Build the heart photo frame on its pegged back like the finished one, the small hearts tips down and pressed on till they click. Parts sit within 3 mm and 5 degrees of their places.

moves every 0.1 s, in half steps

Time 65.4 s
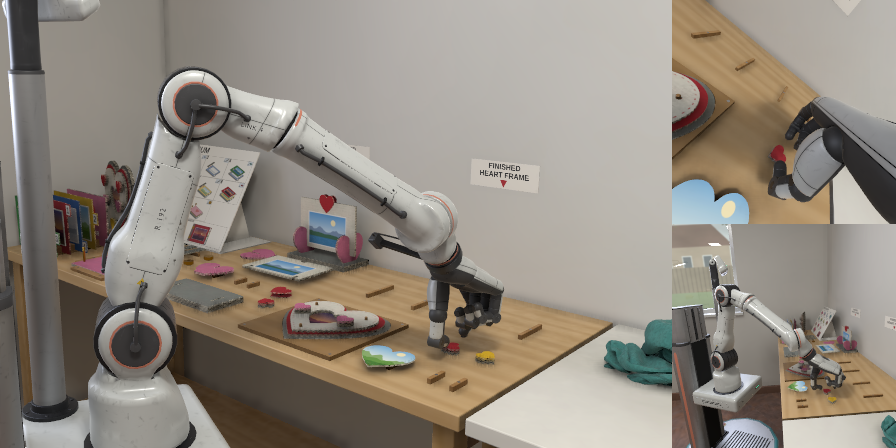C512 R556629583501600502566498576028t523532655i523601657m509562605r486557594l470555584e448517532

R496500500
hold
hold
hold
R500514496t501508500i501496500
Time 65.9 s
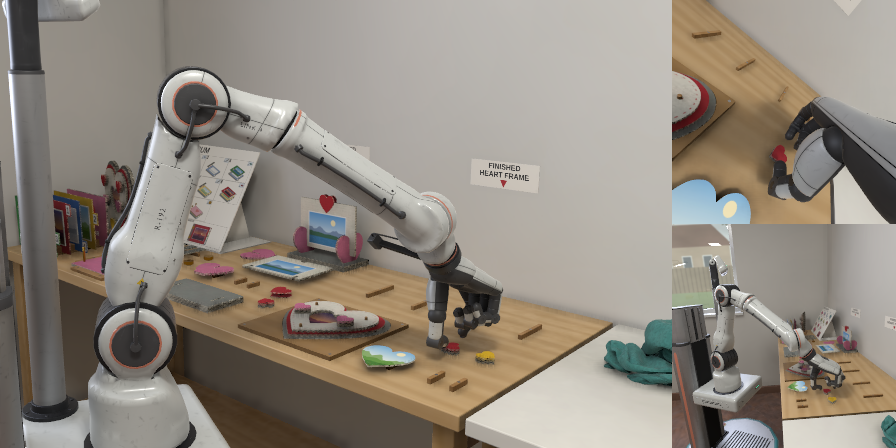C512 R555630583501600502566498576028t523532655i523601657m509562605r486557594l470555584e447517532

R502530496498500498500
R500528496i501495500
R498512498500500500500i500495500
Ri500495500
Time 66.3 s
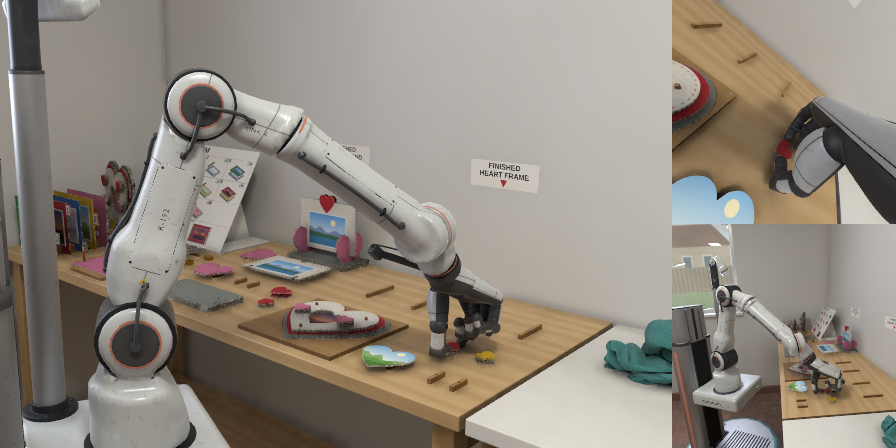C512 R556634583502600501565498576018t524540655i524596656m509562605r486557594l470555584e449518533

Rt500501500i500495500
Rt500502500i501495500
Rt500498500i500499500
Rt500500499i500498499m500500499r500500499l500500499
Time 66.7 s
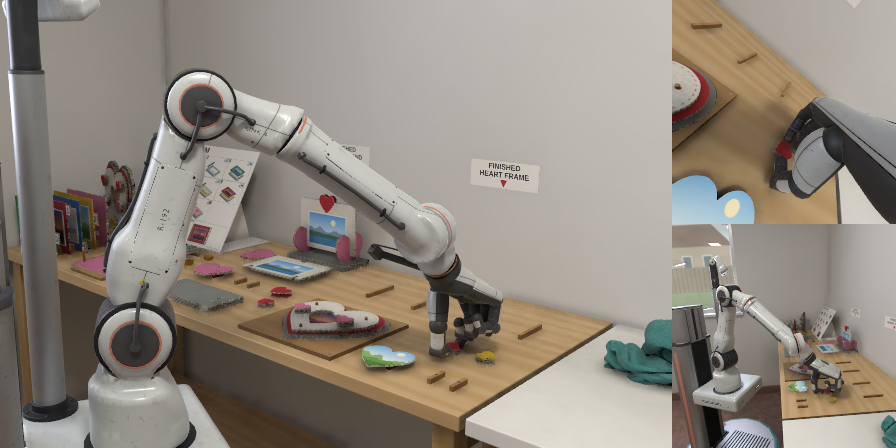C512 R556634583502600501566498576016t524539655i524592657m509562605r486557594l470555584e449518533

R498500500t500503498i500496498m500499495r500500496l500500496
R498490498t501505498l501501496
R498474498500498500500t500505499m500500495r500500496l501501496
R496456502500490500500t501506499i501495499m500500495r500500496l501501496
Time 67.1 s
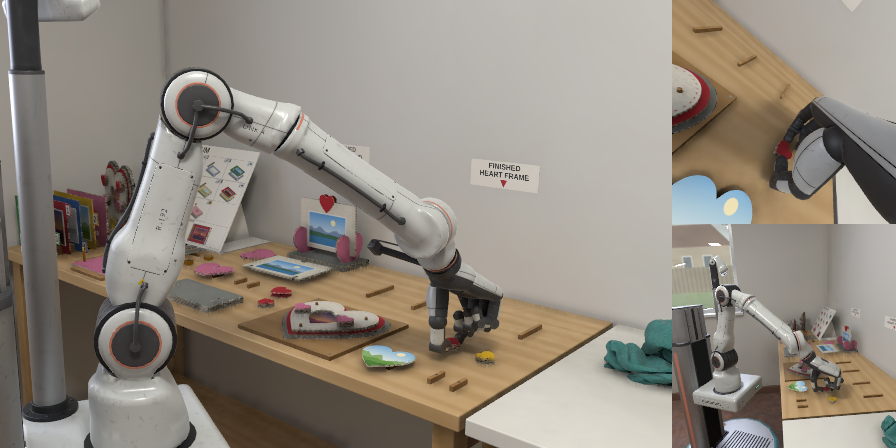C512 R555631583502600501564498577014t524541654i525591656m509562599r486557589l470556580e448517532

R490448506500478500500r500500496
R469452521500470500500m500500496r500501496l500501497
R447464538500466500500i501494498m500500496r500501496l500501497
R434476549500464500500m500500496r499501496l500501497
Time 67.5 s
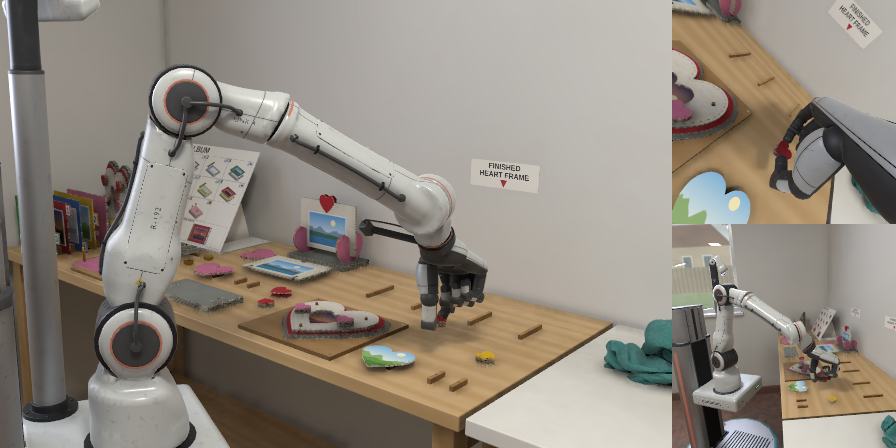C512 R548622589502600501545498589014t525541654i525591656m509562594r486558584l470557576e444516532

R432486551500464502500m500500496r499501496l500501497
R432494551500464502500
R432498553502462502500m500501497r500502498l500501498
R430500553502462502500
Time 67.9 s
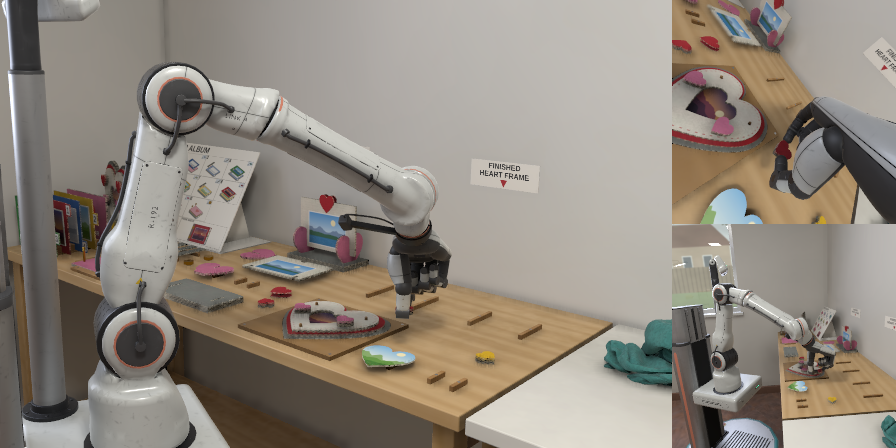C512 R533621600502600502520498598014t525541654i525590656m509562590r486559581l469559573e441516532

R430502553500464502500m500502498r500502499l500501499
R430504553500464502500
R434508549502464504500
R453518534502468504500
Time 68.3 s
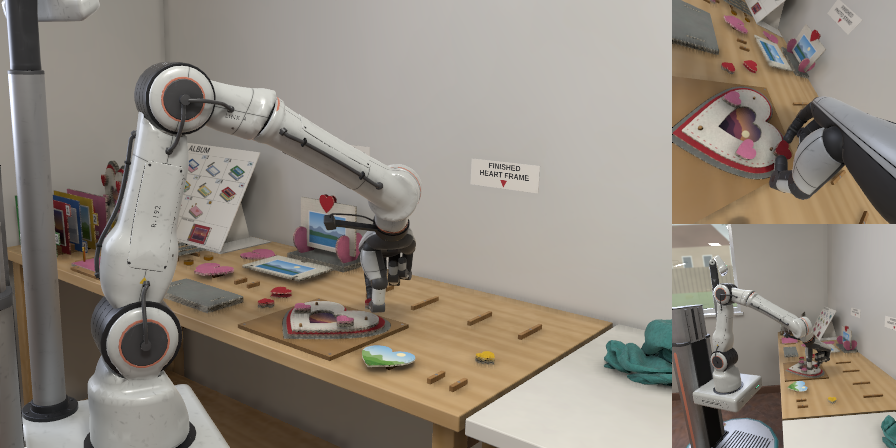C512 R519622611501600502493498600015t525541654i525590656m509564589r486560580l469559572e440516534

R477524517502474502500
R490518506502484502500
hold
hold
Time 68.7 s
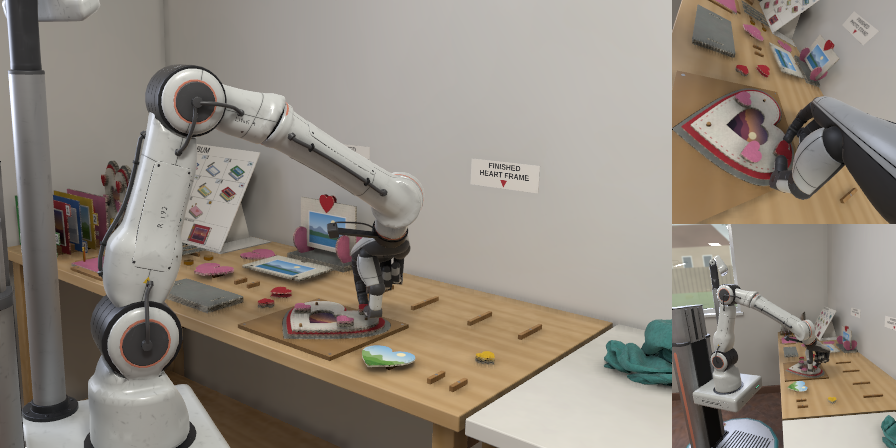C512 R517625613501600502483498599015t525541654i525590656m509564589r486560580l469559572e444517537

hold
R500504500500502500500
R500510500500506500500
R500512500
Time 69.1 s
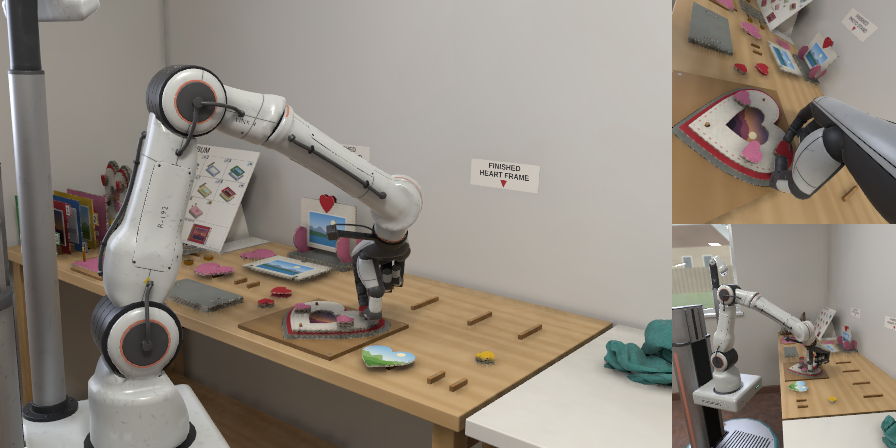C512 R517627613500600502486498599015t525541654i525590656m509564589r486560580l469559572e444517537

R500508498
R500508498
R498508498
R498506498
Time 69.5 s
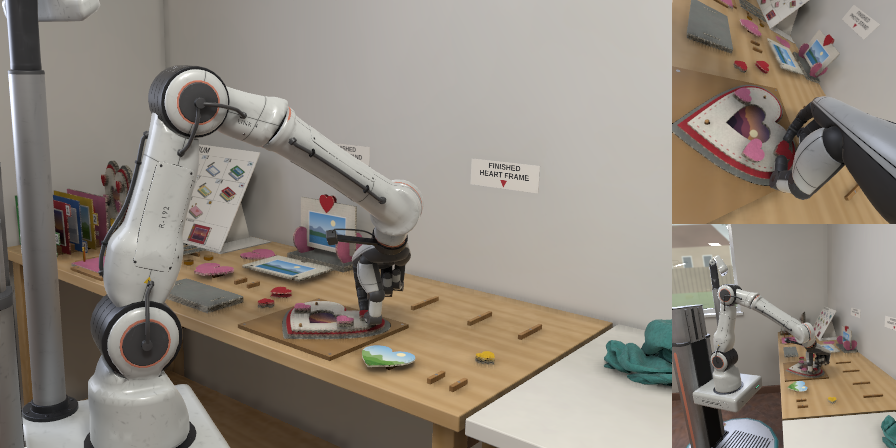C512 R517629613500600502486498599015t524541654i525591656m509564589r486560580l469559572e445517537

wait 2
Rt500503499i500497499
R498498498t500499500i500499500
Ri500501500
Rt500498500i500502500
Rt500498500i500502500
Rt500497500i500503500
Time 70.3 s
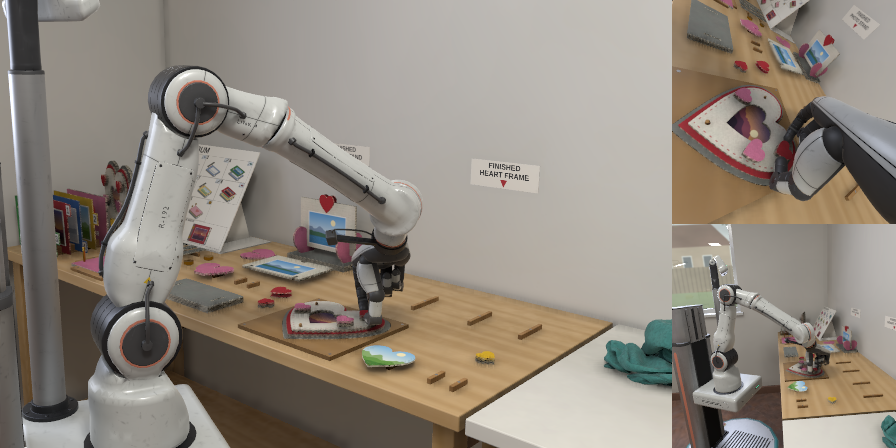C512 R517629613500600502486498599018t524539654i524593657m509564589r486560580l469559572e445517537

Rt499495500i499506500m500499506r500499502l501498504
Rt500496500m500499508r500497509l500498504
Rm500501510l501497508
Rm500500509r500499505l500499505
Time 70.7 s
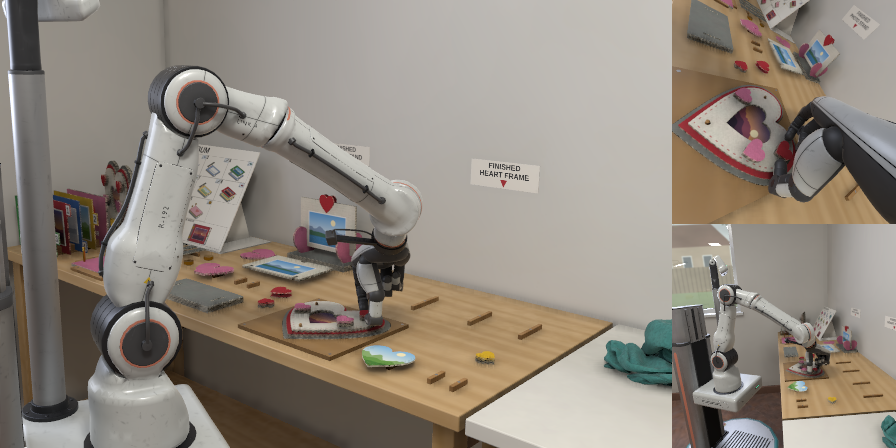C512 R517629613500600502486498599025t524534654i524598657m509563596r486557587l469557577e445517537

Rm500499507r500500503l501500505
Rm500498506r500500503l501500502
Rl501500502
Rr500500503l500500502
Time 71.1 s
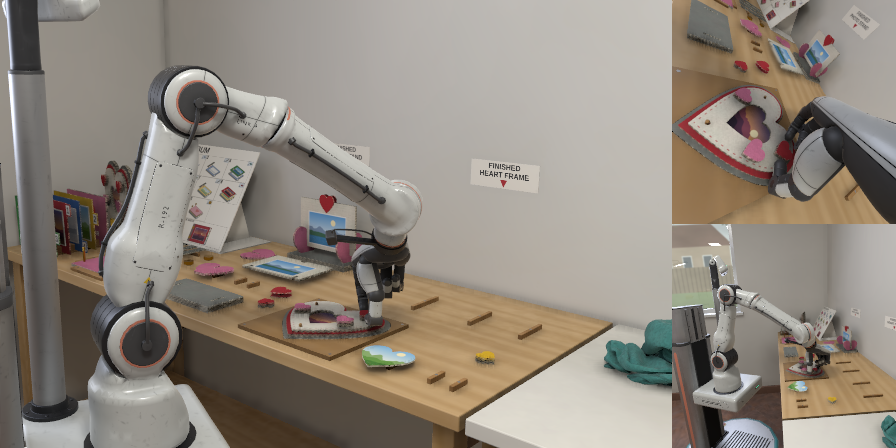C512 R517629613500600502486498599025t524534654i524599657m509561605r486557591l470556582e445517537

Rr500500503l500500502
Rl500499502
hold
R500488498t500498500i500503499
R502470496
